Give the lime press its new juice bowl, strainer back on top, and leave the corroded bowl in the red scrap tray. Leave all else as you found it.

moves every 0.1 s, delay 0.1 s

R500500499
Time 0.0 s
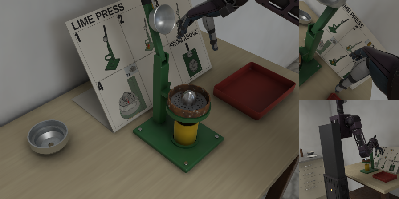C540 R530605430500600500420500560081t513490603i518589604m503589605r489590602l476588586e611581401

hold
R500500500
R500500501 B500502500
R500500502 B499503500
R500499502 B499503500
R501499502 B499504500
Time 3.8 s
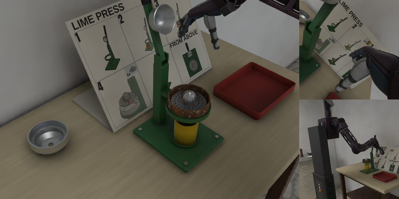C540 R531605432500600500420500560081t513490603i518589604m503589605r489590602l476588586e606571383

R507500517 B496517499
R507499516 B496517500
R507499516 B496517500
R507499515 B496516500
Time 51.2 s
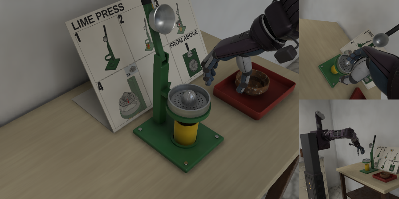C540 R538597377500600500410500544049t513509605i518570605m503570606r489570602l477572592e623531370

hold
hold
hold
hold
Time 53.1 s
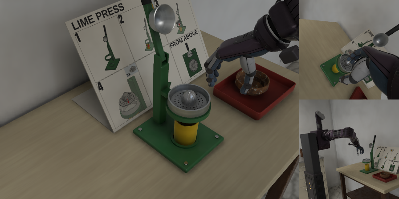C540 R538597377500600500410500544049t513509605i518570605m503570606r489570602l477572592e622531370

done
